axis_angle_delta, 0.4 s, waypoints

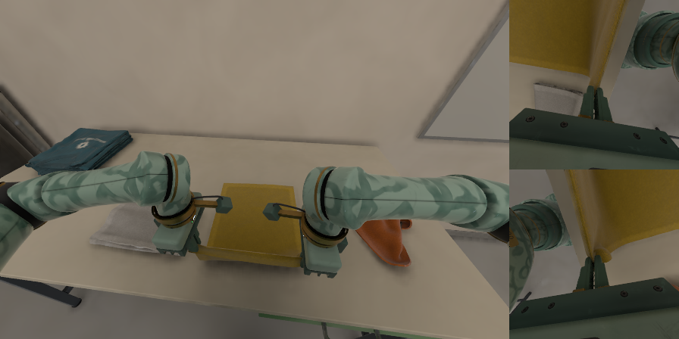R 333 -79 958, 0 1 -100, 100 0 0, 4. L 337 170 959, 1 0 -100, -100 -1 -1, 4. Base. Head 7 40. Camera 168 10 1340, 76 9 -64, 12 -99 0

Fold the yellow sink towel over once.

right position: 0.0 0.0 -0.2; rotation: -0.09 1.00 0.01 0.5; gripper: 0.3
left position: 0.0 0.0 -0.2; rotation: -0.15 0.99 -0.04 0.6; gripper: 0.2
base: 0.0 0.0 0.0
head: 0.1 0.0
